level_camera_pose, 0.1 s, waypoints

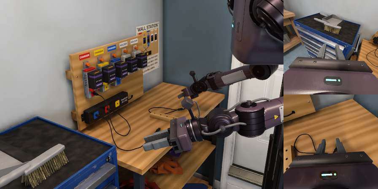R 224 642 1553, -47 58 67, 82 0 57, 34. L 7 431 697, -93 34 10, 11 0 99, 30. Base. Camera 719, -1 37 93, 100 3 0
R556660638453558567582500557034 L502608424407534510511500599030 B500500500

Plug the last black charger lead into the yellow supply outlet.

R557660637467559574591500541034 L502608424407535509510499600030
